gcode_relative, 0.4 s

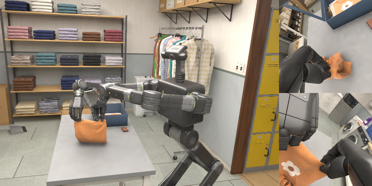R 599 -226 175, 3 11 -99, 45 89 12, 1, tips 14 34 125, 19 51 126, 4 49 127, -13 47 122, -28 49 109. L 477 -170 176, 4 14 -99, -7 99 14, 0, tips 13 -37 126, 19 -52 126, 4 -52 126, -12 -48 122, -27 -49 109. Base. Camera 982 1107 713, -50 -83 -26, -86 51 4

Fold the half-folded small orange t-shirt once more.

T1 G91 G1 X-12.0 Y-9.1 Z40.3 A1.5 B-0.5 C1.7 S0.0
T2 G91 G1 X-13.6 Y-13.4 Z39.9 A2.0 B-0.5 C1.2 S0.0
